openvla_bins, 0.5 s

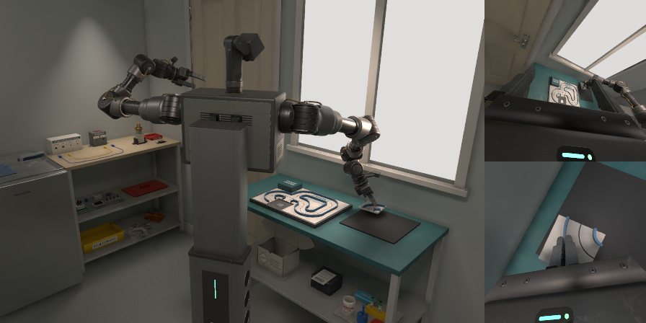R 645 202 1954, 56 80 22, -9 32 -94, 4. L -219 -393 1989, 85 22 49, 52 -15 -84, 110. Base. Camera 1690, 0 -95 -32

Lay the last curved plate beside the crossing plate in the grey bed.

88 110 130 129 61 105 1 128 128 128 128 128 128 255 128 128 128
